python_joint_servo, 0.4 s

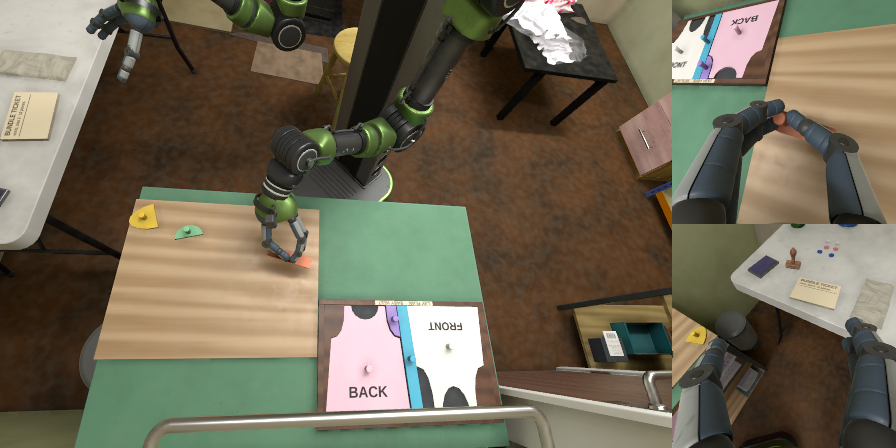R joints 23 2 131 50 -89 77, 569 -310 212, 78 -14 -62, -17 -98 0, 126, tips 0 -75 146, 12 74 147, -12 74 147. L joints -10 1 115 -16 -75 127, 555 273 87, 26 70 -67, 74 -59 -32, 3, tips 0 10 145, 12 -8 146, -12 -12 147. Torso joints 558. Base. Camera 695 418 766, -37 -17 -91, -71 69 15
right.servo_j([0.401, 0.031, 2.283, 0.866, -1.561, 1.347])
right.gripper.move(0.126)
right.move_thumb(0.000, -0.075, 0.146)
right.move_index(0.012, 0.074, 0.147)
right.move_middle(-0.012, 0.074, 0.147)
left.servo_j([-0.168, 0.015, 2.004, -0.281, -1.302, 2.208])
left.gripper.move(0.003)
left.move_thumb(0.000, 0.010, 0.145)
left.move_index(0.012, -0.008, 0.146)
left.move_middle(-0.012, -0.012, 0.147)
torso.move(0.558)
base.move(0.000, 0.000, 0.000)

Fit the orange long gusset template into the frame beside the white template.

right.servo_j([0.400, 0.031, 2.282, 0.865, -1.561, 1.347])
left.servo_j([0.208, 0.038, 1.966, 0.179, -1.209, 1.568])
left.gripper.move(0.000)
left.move_thumb(0.000, 0.005, 0.143)
left.move_index(0.012, -0.005, 0.145)
left.move_middle(-0.012, -0.005, 0.144)
